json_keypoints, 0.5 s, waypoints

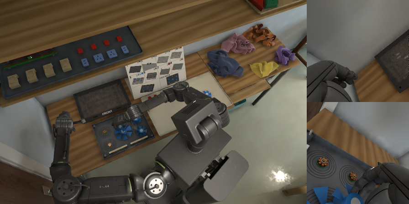R 475 73 84, 0 0 -100, 64 77 0, 28, tips 12 18 104, 20 58 106, 5 60 105, -8 36 47, -18 34 43. L 599 279 283, 0 0 -100, -97 26 0, 81, tips 13 10 103, 18 -89 104, 3 -90 105, -11 -90 102, -24 -88 86. Base. Camera 11 319 1362, 31 -36 -88, -71 -71 4
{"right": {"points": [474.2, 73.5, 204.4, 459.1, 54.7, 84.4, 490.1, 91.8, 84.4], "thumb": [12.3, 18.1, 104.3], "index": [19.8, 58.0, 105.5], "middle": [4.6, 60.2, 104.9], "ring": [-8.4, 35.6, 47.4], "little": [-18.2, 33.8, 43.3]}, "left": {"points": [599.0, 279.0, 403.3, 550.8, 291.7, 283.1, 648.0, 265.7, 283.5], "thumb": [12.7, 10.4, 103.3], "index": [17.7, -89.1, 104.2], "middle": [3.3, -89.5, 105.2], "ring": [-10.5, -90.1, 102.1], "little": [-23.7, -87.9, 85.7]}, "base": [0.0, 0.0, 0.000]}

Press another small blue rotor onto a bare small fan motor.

{"right": {"points": [453.4, 184.1, 180.1, 443.2, 171.5, 60.0, 464.4, 197.3, 60.1], "thumb": [13.8, 30.3, 101.9], "index": [19.0, 50.9, 103.5], "middle": [4.6, 53.9, 103.1], "ring": [-8.5, 35.8, 47.1], "little": [-17.9, 33.8, 43.4]}, "left": {"points": [598.9, 279.0, 403.2, 550.8, 291.8, 283.0, 648.0, 265.8, 283.5]}, "base": [0.1, 0.0, 0.000]}
